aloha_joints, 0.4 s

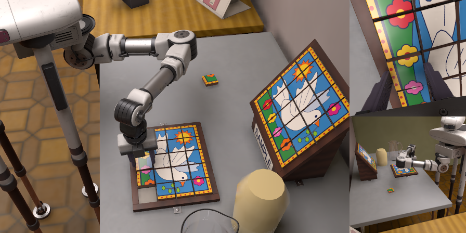R joints 26 96 84 119 86 96 142, 289 -427 34, 10 -3 -99, 95 -30 10, 50. Torso joints 616. Base. Camera 89 -1083 960, 29 62 -73, 90 -43 -1
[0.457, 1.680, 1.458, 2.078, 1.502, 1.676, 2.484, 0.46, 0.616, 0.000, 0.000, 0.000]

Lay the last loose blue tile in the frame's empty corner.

[0.457, 1.680, 1.458, 2.078, 1.503, 1.676, 2.484, 0.59, 0.616, 0.000, 0.000, 0.000]
